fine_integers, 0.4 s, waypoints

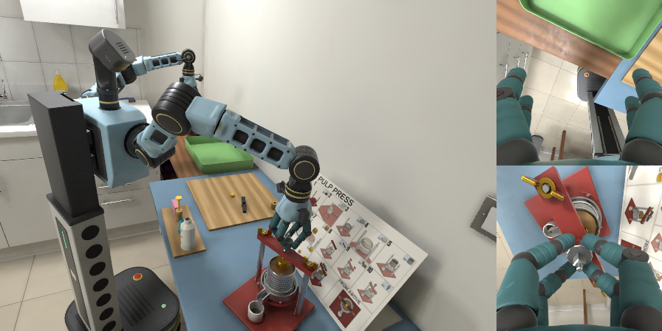R 162 -691 1026, -1 0 -100, 88 -47 -1, 7, tips 19 -12 131, 19 11 130, -19 11 131, -19 -11 130. L 536 198 1132, 0 0 -100, 0 -100 0, 112, tips 19 66 131, 19 -66 131, -19 -66 131, -19 66 131. Base. Camera -354 -947 1508, 70 56 -45, 66 -75 10
16201,-69134,102602,-26926,-16111,97,686,1882,-1201,13055,1857,1105,13017,-1857,1059,13051,-1857,-1088,13029,53615,19811,113185,-31396,3,34,11170,1856,6611,13104,1857,-6607,13104,-1857,-6608,13104,-1857,6614,13101,0,0,0

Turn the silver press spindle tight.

16177,-69105,102717,-23548,-20735,83,2107,1945,-1826,13103,1857,1826,13080,-1857,1781,13056,-1857,-1879,13057,53610,19843,113187,-31410,3,19,11170,1856,6611,13104,1857,-6607,13105,-1857,-6608,13104,-1857,6614,13101,19,-11,9
